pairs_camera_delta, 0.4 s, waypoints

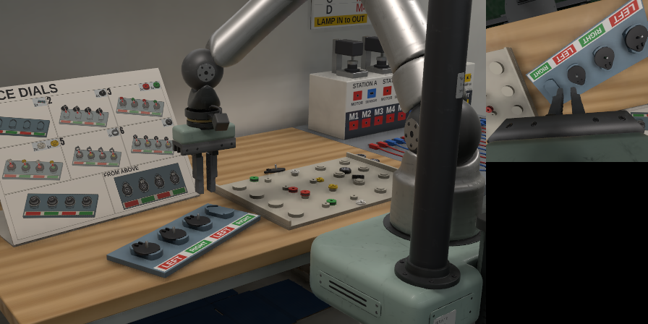R -72 46 1291, 1 96 28, -88 14 -46, 14. Base. Camera 507, 0 -96 -29

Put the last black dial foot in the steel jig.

position x=+23 y=-31 z=+52 rotation rx=-0.7 ry=+27.5 rz=+6.4 | base forward=+0 left=+0 turn_left=+0.0
